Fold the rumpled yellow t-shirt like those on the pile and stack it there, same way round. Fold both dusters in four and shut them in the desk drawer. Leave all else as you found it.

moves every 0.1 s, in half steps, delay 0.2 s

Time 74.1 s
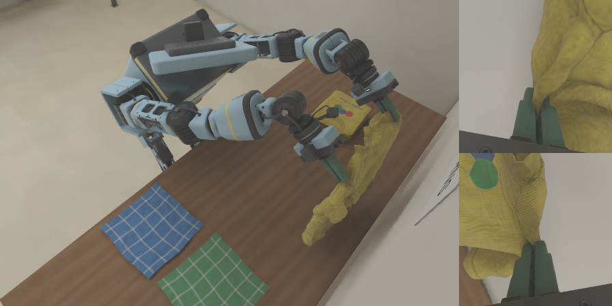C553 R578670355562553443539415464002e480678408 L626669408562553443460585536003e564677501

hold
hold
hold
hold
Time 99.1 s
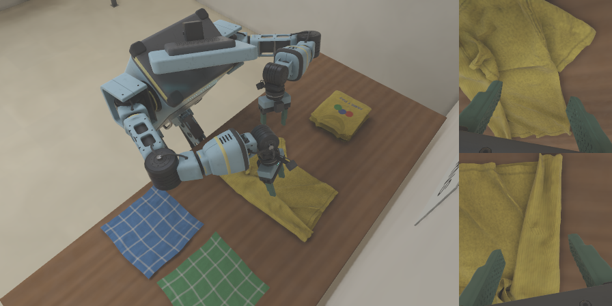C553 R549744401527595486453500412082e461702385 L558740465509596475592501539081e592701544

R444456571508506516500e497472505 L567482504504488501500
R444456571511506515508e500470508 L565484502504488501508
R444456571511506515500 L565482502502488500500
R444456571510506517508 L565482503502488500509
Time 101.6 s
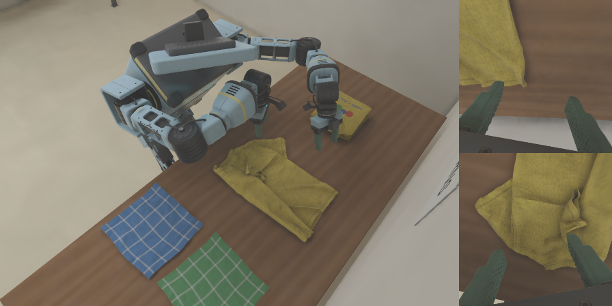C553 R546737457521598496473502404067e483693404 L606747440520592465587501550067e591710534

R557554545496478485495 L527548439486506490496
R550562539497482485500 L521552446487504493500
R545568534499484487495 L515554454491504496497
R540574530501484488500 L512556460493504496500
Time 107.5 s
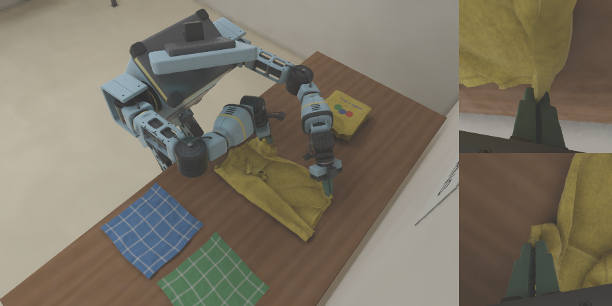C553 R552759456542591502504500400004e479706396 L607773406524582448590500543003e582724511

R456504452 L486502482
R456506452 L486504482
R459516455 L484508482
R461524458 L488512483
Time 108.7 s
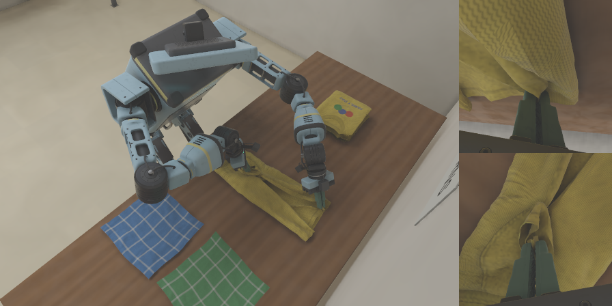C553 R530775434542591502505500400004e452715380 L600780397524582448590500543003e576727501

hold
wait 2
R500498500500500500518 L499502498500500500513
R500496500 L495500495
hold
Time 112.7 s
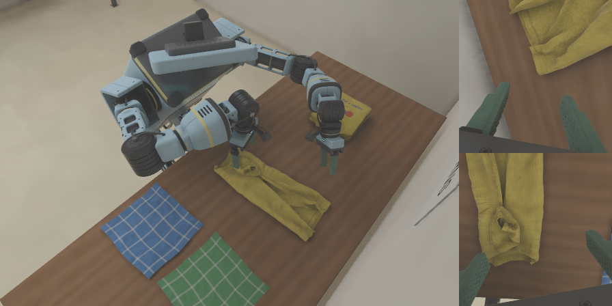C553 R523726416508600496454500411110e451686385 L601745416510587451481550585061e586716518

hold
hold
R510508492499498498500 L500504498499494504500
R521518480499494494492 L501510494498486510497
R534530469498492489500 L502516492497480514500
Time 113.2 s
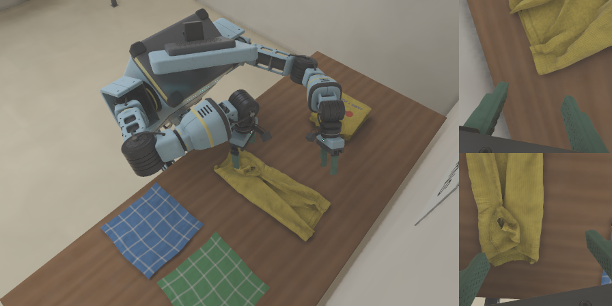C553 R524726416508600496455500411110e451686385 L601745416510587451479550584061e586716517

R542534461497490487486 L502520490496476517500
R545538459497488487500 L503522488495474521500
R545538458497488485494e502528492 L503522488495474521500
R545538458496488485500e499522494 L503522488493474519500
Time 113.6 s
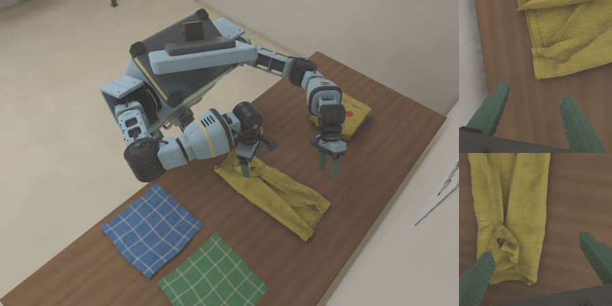C553 R533734408517598495462502408096e452692383 L601749414507586450459548577058e585719516

R545536459496488485494 L503522488493472519497
R545536459497488485500 L503520488495472521500
R545538459497488485494 L502522490495474521500
R545538459496488485500 L503522488493474519500
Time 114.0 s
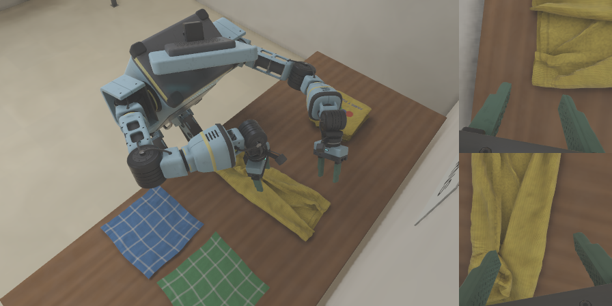C553 R543742399528596495471504404084e453698382 L602754412505585447437543564055e585722515

R547536460496488485495 L505520489493474519497
R545536459497488485500 L504522491495474521500
R545536459497490485494e510528500 L505522489495474521500
R545536459496490485500e510524502 L503522488495474519500
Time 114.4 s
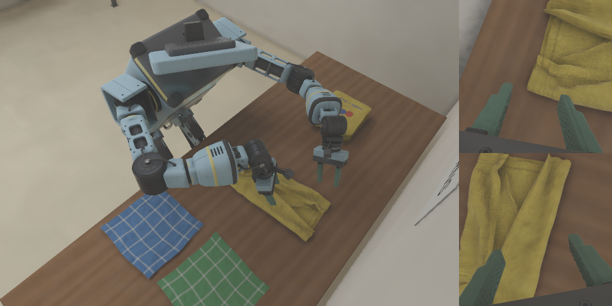C553 R554752389540591497482505402067e455706381 L603760409502583444417533545052e584726514

R545536459496488485494 L503520488493472519500
R545536459497488485500 L503520488493474519500
R544540461497488487494 L503526488495474521496
R546536462496488485500 L505520489495474521500
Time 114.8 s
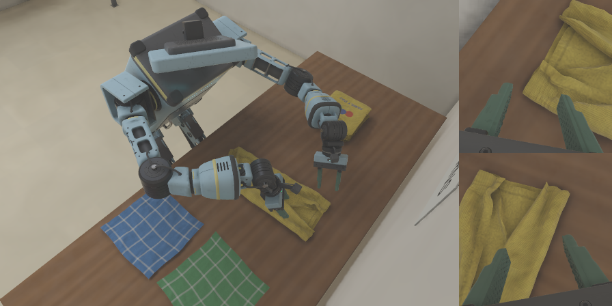C553 R563759381549587498490504401061e458713382 L603764407502581441407523528052e582729513

R545536459496488485494 L505520489495474519496
R545534459497488485500 L505520489493472519500
R542534461497490485500 L503520488493474519500
R534530469497492489500 L502518492496480516500
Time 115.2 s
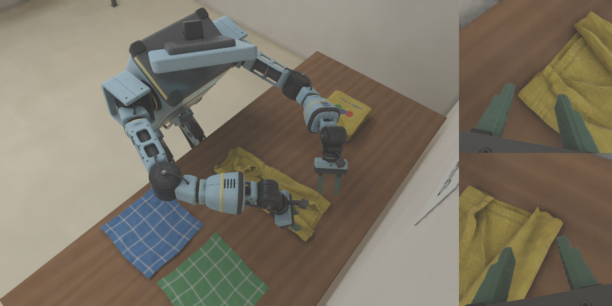C553 R573767372559581502500502400049e465721386 L604768404502578438401509508047e581732512

R524520479498494491500 L501512494497486512500
R513510489 L502506499499492506500
R505502497499500498497
R500498500
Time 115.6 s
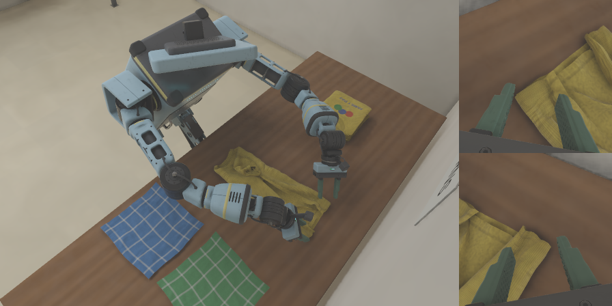C553 R578772367564577504505501400049e470726390 L605771403502577436400499496047e580734511

hold
hold
hold
R502508500 L501508496
R504518501 L503518495
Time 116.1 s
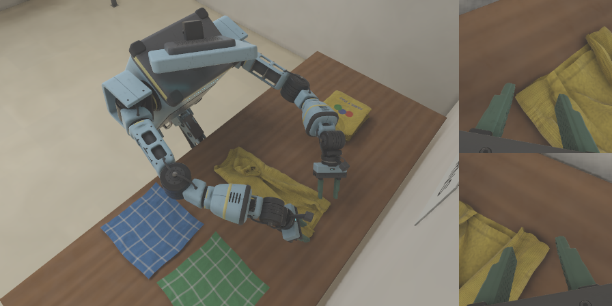C553 R578771367564577503504500400046e470726389 L605771403502577436400500496047e580734511

R508532500 L504530493
R508538500 L504536491
R508532502 L504534493
R504522501 L503522495
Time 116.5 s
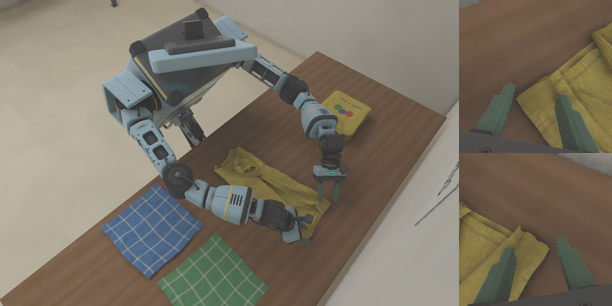C553 R580778367564577503504500400046e472729392 L606778401502577436400500496047e578736509

L500512498
R500504500
hold
hold
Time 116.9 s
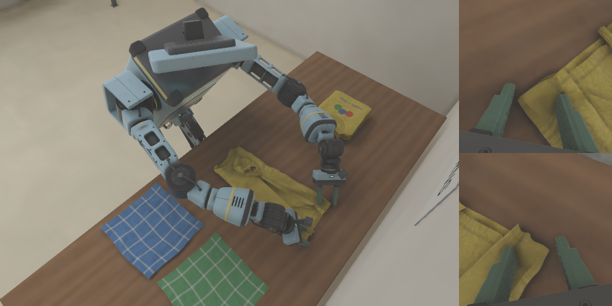C553 R580780367564577503504500400046e473731393 L606780400502577436400500496047e577738507

hold
R502500500
R504502501 L500504498
R504504499
R504506499 L500506498
R504506501500500500489 L500506498500500500488
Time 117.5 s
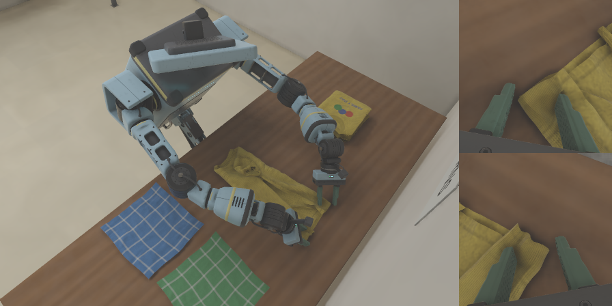C553 R581781367564577503504500400046e474731393 L606780400502577436400499496047e577737507

R503506505 L496506499
R502504509500500502483 L492506500500498498483
R500504508 L490506500
R502506509500500500490 L492508498502500500490
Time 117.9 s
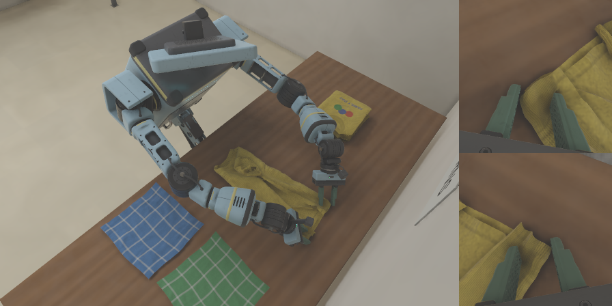C553 R581781368564577503504500400028e474731394 L605780400502576436400499496028e577738508

R503508511500500500490 L488508497502502500490
R503510511500500500493 L490508500500500500493
R503510513500500500494 L488508499500500500494
R500510510500500502495 L492508500
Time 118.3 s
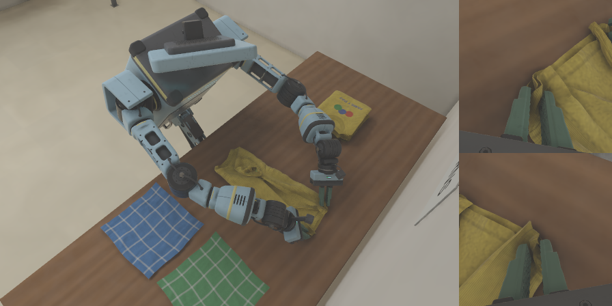C553 R581781371564577503504500400007e474731393 L603780400502576436400500496007e577738508

L492510498
R501512504
hold
hold
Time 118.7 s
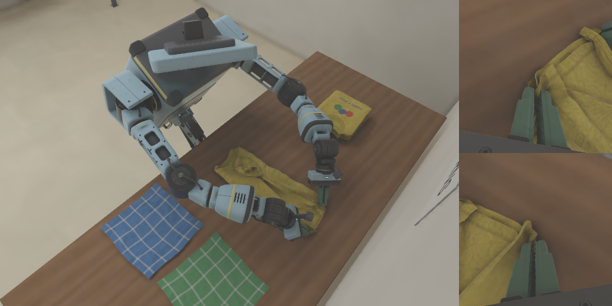C553 R582781372564577502504500400003e473731393 L601780400503576435400500496005e577739509

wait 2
R499494506 L496494501
R494476507500498502500 L493476504504502499500
R492448508500496502500 L490452506505504497500
R485428513498494501500 L487434511503504497500
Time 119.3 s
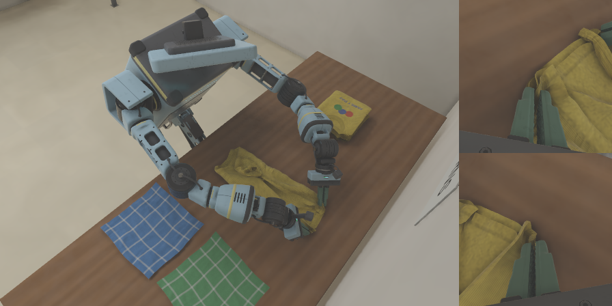C553 R581780373564577503504500400003e472730392 L601779400502577436400500496005e578738509

R477426519497492503500 L479432518503508497500
R472432524495490503500e467460475 L472436522505510497500
R467434527495488503500 L469436525505512495500
R466442529495488505500 L467440527505512495500
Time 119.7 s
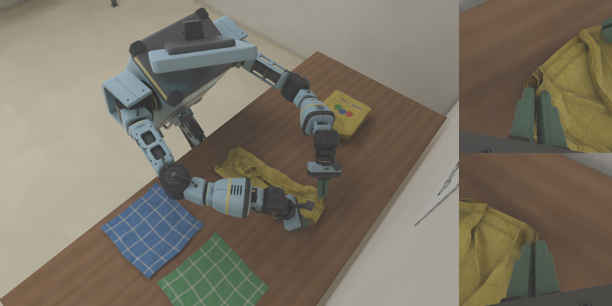C553 R577766376562578504509498400003e466722387 L597766403501578438400503501005e582731512

R479464520 L479464518
hold
R500502500 L502502500500500500500
hold
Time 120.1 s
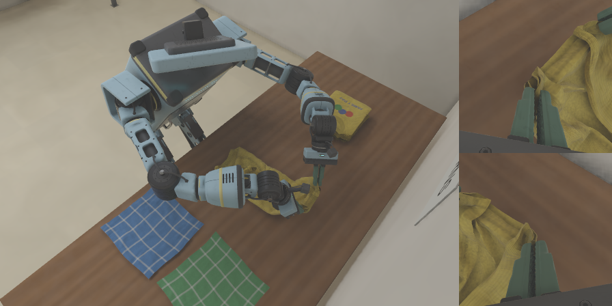C553 R572756381560580506516495401003e462718384 L592755407500580440400505507005e584728515

L500500500
hold
hold
hold
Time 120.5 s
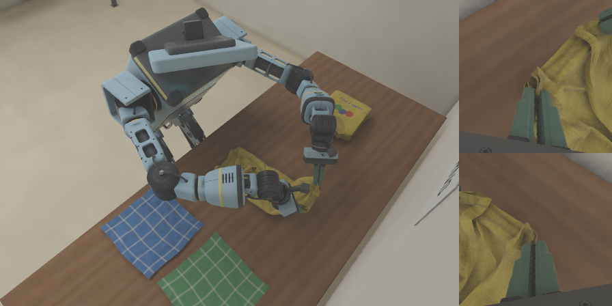C553 R572756381560580506516495401003e462718384 L592756407500580440400505507005e584728515

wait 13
R476480515496492501500 L483480520503508497500
R453462532491486504500 L464462539506514493500
R442454537490482506500 L456452547506518491500
R441460539490482506500e457470483 L455458549506518491500
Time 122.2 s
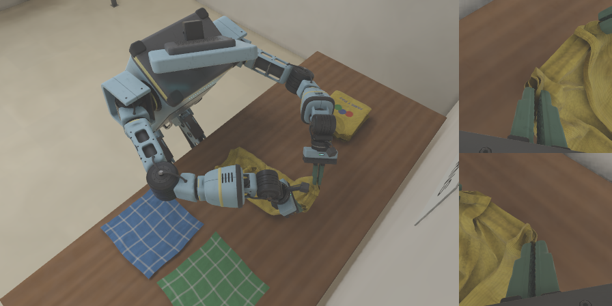C553 R567752384559580506521492402003e458716382 L588752411499581441401508512005e586726518

R439468539490482506500e454472485 L455468549506518491500
R436476542492480508500e456476487 L450476552508520492500
R437478546490480508500e465484490 L446478551508520492500
R439484549490480508500e465484491 L445482548508520492500
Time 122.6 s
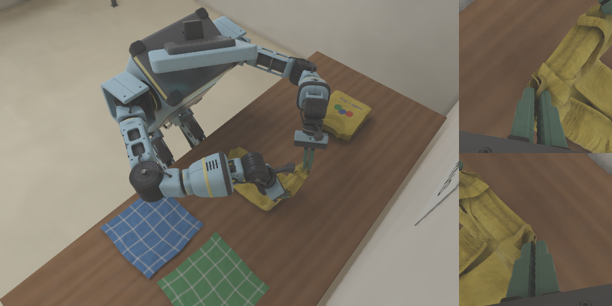C553 R555745392555583508532487406003e448710379 L579745421497584445404513525005e589722525

R438490551490480508500 L443488548508520492500
R438494551490478508500 L443494548507520489500
R438506553490478508500 L443506550509520490500
R443504548490482506500 L447504547508520492500
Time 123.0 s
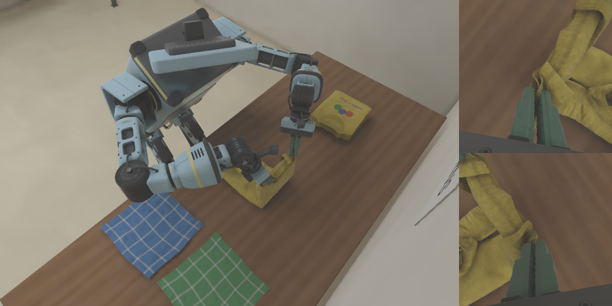C553 R542742403549586509547482414003e440707377 L567741432495587450410518539005e590720529

R466504529495488505500 L466502529
R489502510 L489500510502504499500
hold
L500502498
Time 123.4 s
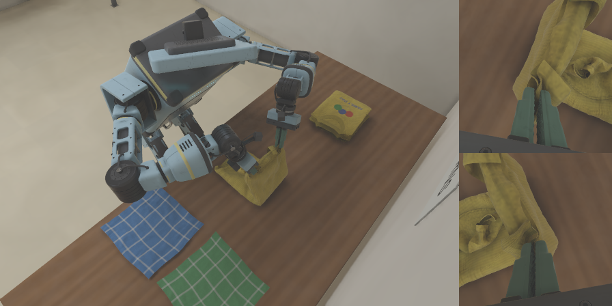C553 R532742411545589510557480421003e437707377 L558742440495589454416521550005e591719531

hold
hold
hold
hold
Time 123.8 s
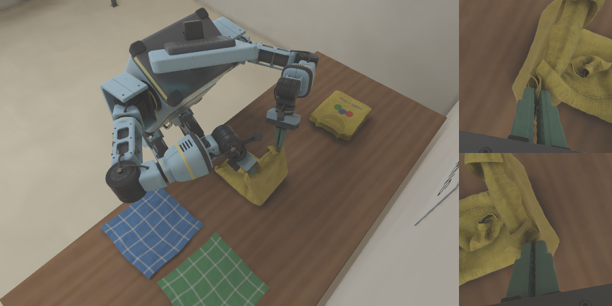C553 R532742411545589510557480420003e437707377 L558742439495589455416520550005e590719530

hold
R497500503 L497502503500502500500
R479510520495492503500 L480510516503508497500
R459520535490484506500 L459520531506514493500
R446528544490482506500e478498497 L447526541506518491500
R445532546490482506500 L446532543506520491500
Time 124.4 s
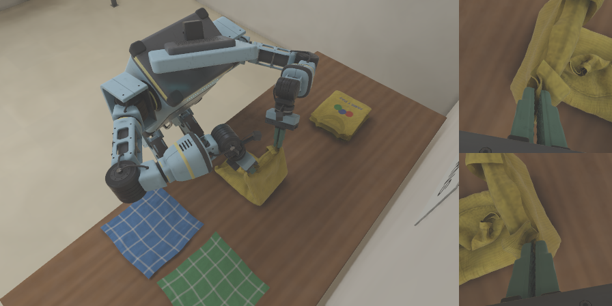C553 R528745415543590509562478425003e436708376 L553744443494590457419521555005e591720531

R450540543492482506500 L451542540506518491500
R456552539492484506500 L456550537506514493500
R458558537493486504500 L459556533506514493500e498516500
R463560534495488505500 L462560528506512493500
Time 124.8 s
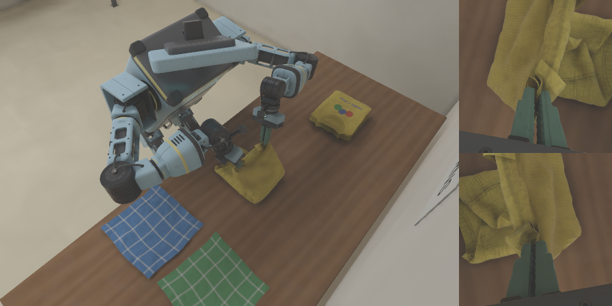C553 R518752423538592509571477434003e432709376 L543752451495592461428524565005e590723531

R471568526495490503500 L470568522505510497500
R482570516497492503500e502530500 L480570514502506499500
R489560510498496501500e500524500 L487560509502504499500
R492542508498498500500 L490542506
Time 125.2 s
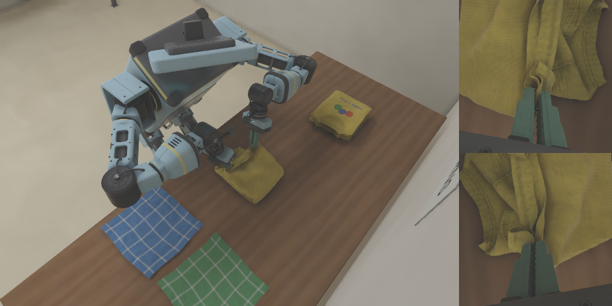C553 R510768430535593508577476441003e432716376 L536768456496593465435524572005e590730532

R495522505 L493522502500502498500
hold
L500500500500500500500
hold
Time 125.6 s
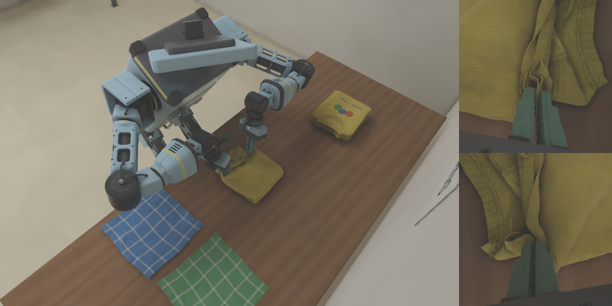C553 R509774431535593507578475442003e432719376 L534774457496594465436524573005e589733532

hold
R500500500
hold
hold
R498500501500498500515 L500500502500500500513
R495500503 L497500503
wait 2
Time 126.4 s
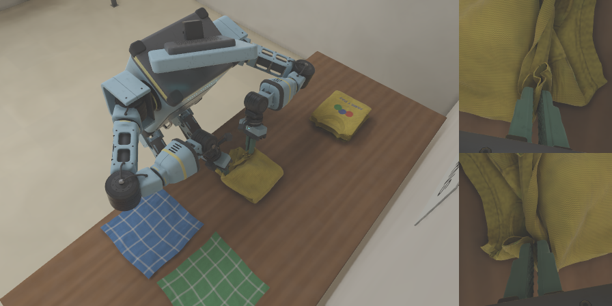C553 R509774431535593508578475443018e432719376 L534774457496594465436524573018e589733532

hold
hold
hold
hold
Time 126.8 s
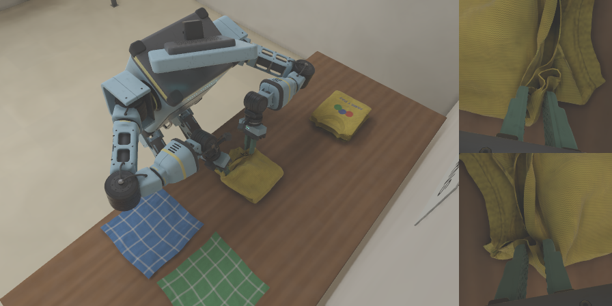C553 R508774432535593508578475443018e432719376 L534774457496594465436524573018e589733532

R487500513 L486498515
R472494524500502502507 L473492526502498500507
R468464515500506508500 L477466527508490500500
R471436499501508513508 L488438522515480499511
R479432487501510515500 L499432512516474500500
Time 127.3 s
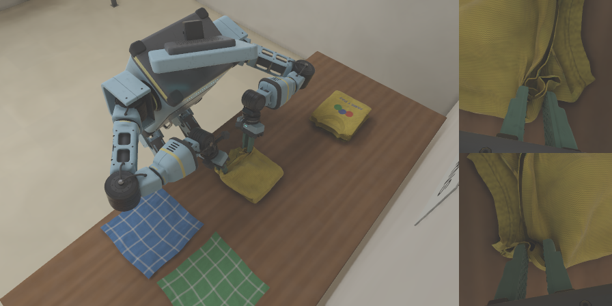C553 R504772435534594507578477442025e432717376 L530772461496594467435523572025e589731530

R484442482503510513505e491456502 L506440501516470502503
R489462479504510509500 L513460491512466503500
R491480477502508507504 L516480485505466503500
R492488475501508504500 L514488483503466503500e498484489
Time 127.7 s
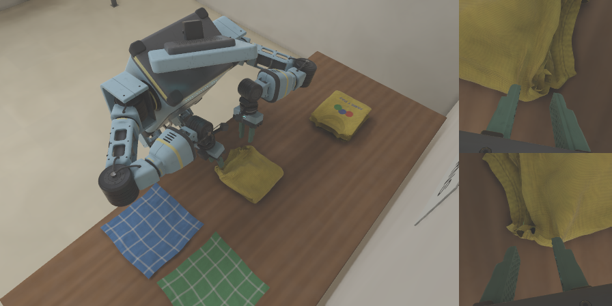C553 R500758431525597506575485435038e429708376 L531758463502597478419515556035e588723523

R491488477501508504505 L514490483503464505506
R491488477501508504500 L514488483503464505500
R492488475503508505505 L516488483503466505500
R491488477503508505500 L514488483503466503500
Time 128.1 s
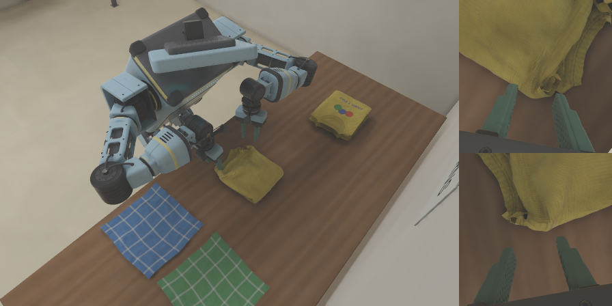C553 R498755426522597506571489430047e425707376 L534755459504598481406510533041e587720520

R491488477501508504505 L514490483503464503505e497478489
R491488477501508504500 L514490483503464505500e496476491
R491488477501508504505 L514488483503466505503
R491488477501508504500 L514488483503466503500
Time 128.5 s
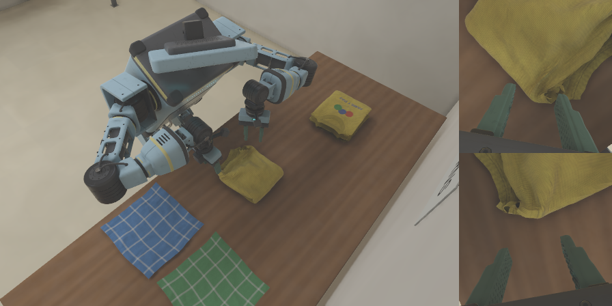C553 R496753421519598507567492427057e421707376 L537753456506599484401508510046e586716518

R492488475503508505505 L514488483501466502503e498478493
R491488477503508505500 L514488483501466504500e496474493
R491488477501508504505 L516488483503464505503
R491488477501508504500 L514488483503464505500e496478493
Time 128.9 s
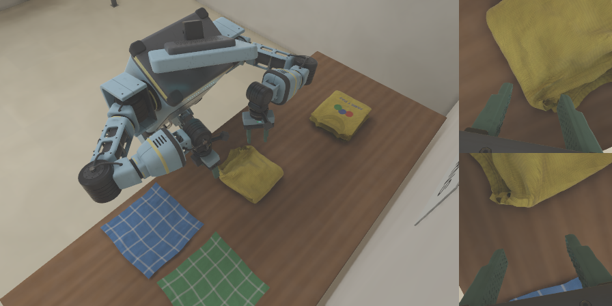C553 R494750416516598507563496422067e418706376 L541750452507599487401505483052e585712516

R491488477501508504505 L514488483503466505503e495466495
R491488477501510504500 L513488482503466503500
R491488477503508505504 L513488482503464503500
R491490477503506503500 L513492482501464502500
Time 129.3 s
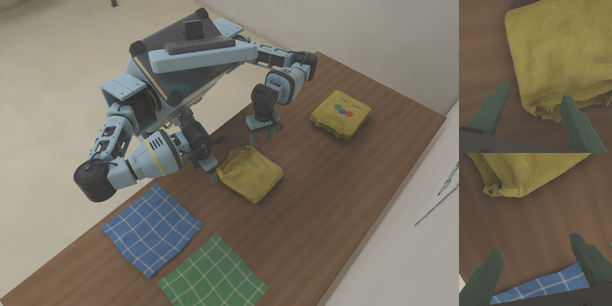C553 R492747411513599507557499418077e415705376 L544747448506600492411502455058e584707514

R492490482501506502500 L513494482501466502500
R495492486 L508500483500466498500
R498492489500502500505 L505506481499466494503
R500494492500500500500 L503508480499466494500
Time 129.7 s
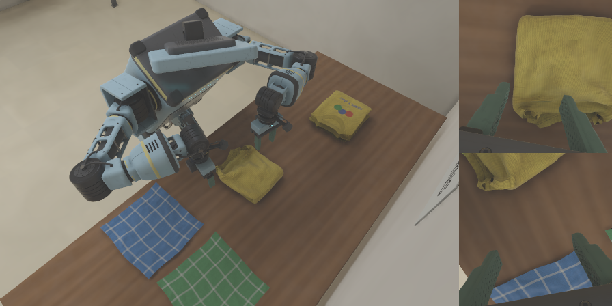C553 R490745407511599508554501416081e413705377 L546746444506600495424501435058e582706511

R500494492 L503508480499464496503
R500492492 L505508481499464494500
R500492492500500500504 L505506481501466494500
R498494491 L502506482501466494500
